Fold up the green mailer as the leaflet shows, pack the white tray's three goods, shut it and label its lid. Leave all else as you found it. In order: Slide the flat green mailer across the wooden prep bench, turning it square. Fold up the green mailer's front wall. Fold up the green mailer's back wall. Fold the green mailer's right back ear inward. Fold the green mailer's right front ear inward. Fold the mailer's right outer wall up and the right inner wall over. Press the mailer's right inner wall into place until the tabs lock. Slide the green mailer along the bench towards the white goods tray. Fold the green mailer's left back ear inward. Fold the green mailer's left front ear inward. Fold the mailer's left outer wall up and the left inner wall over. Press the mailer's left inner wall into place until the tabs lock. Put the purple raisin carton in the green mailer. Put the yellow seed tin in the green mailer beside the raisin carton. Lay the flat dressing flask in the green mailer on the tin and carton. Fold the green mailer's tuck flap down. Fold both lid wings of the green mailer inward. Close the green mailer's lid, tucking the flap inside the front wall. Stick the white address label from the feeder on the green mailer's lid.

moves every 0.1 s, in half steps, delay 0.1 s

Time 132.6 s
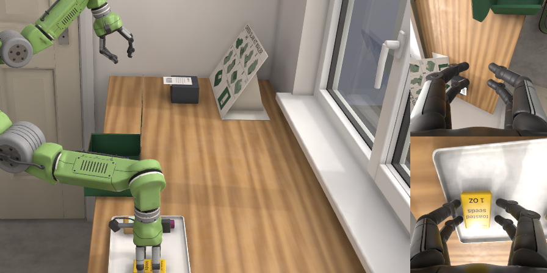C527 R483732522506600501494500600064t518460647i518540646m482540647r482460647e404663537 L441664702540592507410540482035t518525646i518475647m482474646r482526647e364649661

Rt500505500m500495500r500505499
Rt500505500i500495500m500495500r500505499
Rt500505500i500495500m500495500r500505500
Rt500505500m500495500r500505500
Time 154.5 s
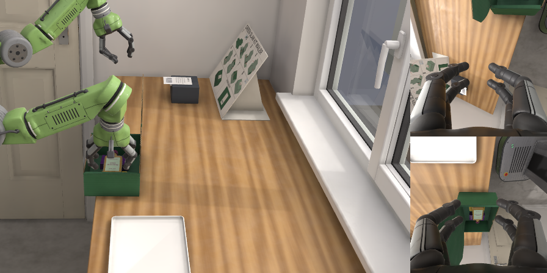C527 R452694579491591540401498484064t518460646i518540646m482540646r482460646e382658549 L441664703540592507410540482035t518525646i518475647m482474646r482526647e364649661

R591492444532496506500
R598492449535496505500
R592492453533496503500
R557494471520498499500
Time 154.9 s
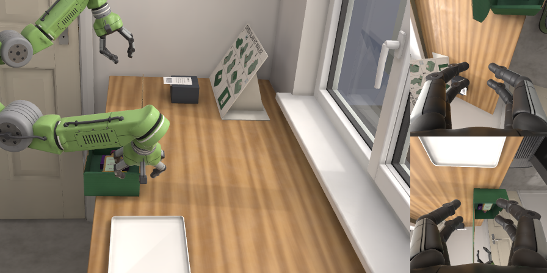C527 R473692568485578561402497480064t518460646i518540646m482540646r482460646e403652541 L441664702540592507410540482035t518525646i518475647m482474646r482526647e364649661

R517496490
hold
hold
R497498503500502500500
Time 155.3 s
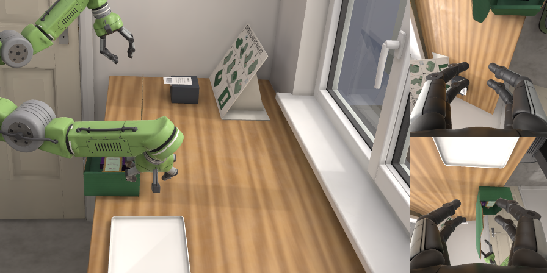C527 R477691566485574565402498479064t518460646i518540646m482540646r482460646e411649537 L441664702540592507410540482035t518525646i518475647m482474646r482526647e364649661

hold
R500496500e502490501 L501496498e504498501
R500484500e502478501 L501482498e502484501
R498466499e504470501 L498464499e504470501
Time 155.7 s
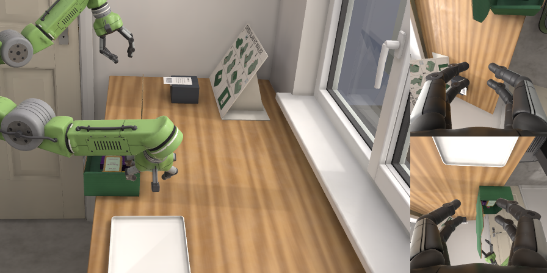C527 R478691566485574566402498480064t518460646i518540646m482540646r482460646e411648537 L441663702539592507410540482035t518525646i518475647m482474646r482526647e364649661

R496454500e504464500 L496456500e506462502
R496454500e502460501 L496456500e504460501
R496458500e504460500 L496458499e502460501
R498462499e504462500 L498464499e502464501
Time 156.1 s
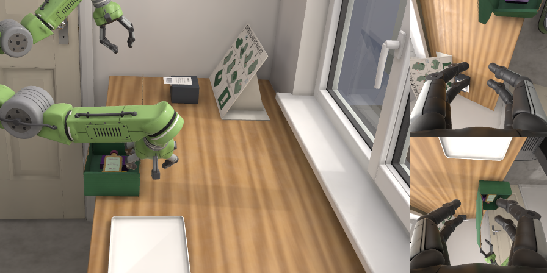C527 R477681566485574565402498480064t518460646i518540646m482540646r482460646e411641538 L441654702540592507410540482035t518525646i518475647m482474646r482526647e364641661

R498464499e504464500 L498466499e502464501
R498466499e504466500 L498466499e502466501
R498476499e502472501 L498476499e501474498
hold
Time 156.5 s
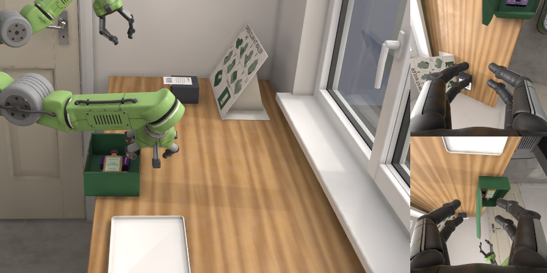C527 R478674566485574565402498480064t518460646i518540646m482540646r482460646e411631537 L441646702539592507410540482035t518525646i518475647m482474646r482526647e364632661

Re502496501 Le500498500
hold
R497498501
hold
B500503498
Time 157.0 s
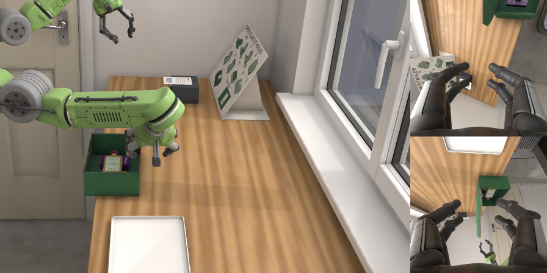C527 R478674566485574565402498480064t518460646i518540646m482540646r482460646e411631538 L441646702539592507410540482035t518525646i518475647m482474646r482526647e364632661

B499513492
B499528484
B499540478
L493504519 B499546474
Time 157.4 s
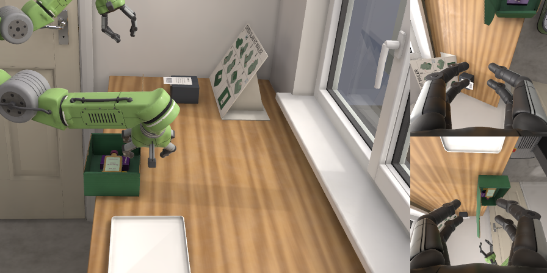C527 R474674568488574567401498484064t518460646i518540646m482540646r482460646e406631545 L444646706540592506409540486035t518525646i518475647m482474646r482526647e365632670

B499547474
B499541477
B499529484
B500514492
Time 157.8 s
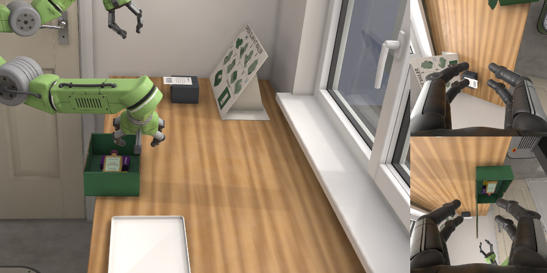C527 R468673580492575566400498490064t518460646i518540646m482540646r482460646e399631556 L447647720540592502409540491035t518525646i518475647m482474646r482526647e366632684

hold
hold
hold
hold
